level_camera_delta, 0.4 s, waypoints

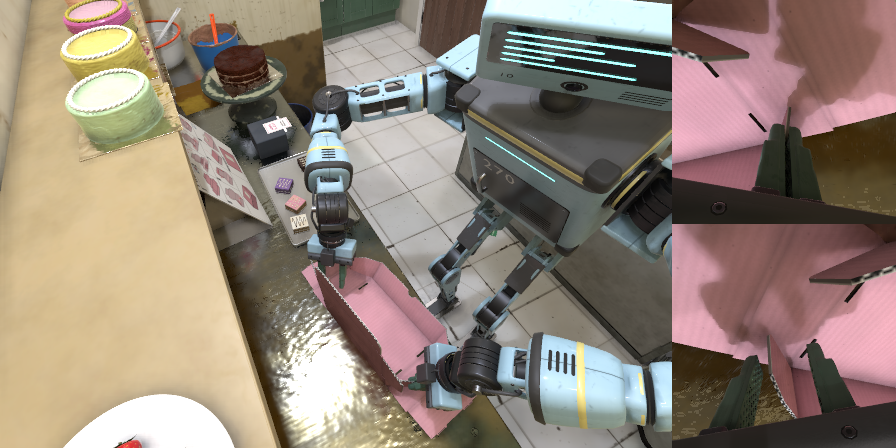R -56 816 439, -5 91 -40, 97 -6 -24, 40. L 121 816 191, -41 91 9, -10 6 -99, 2. Base. Camera 1682, -5 79 61, 100 6 0

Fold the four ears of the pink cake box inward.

R501482509500500500500 L500500500500500500499 B500500500
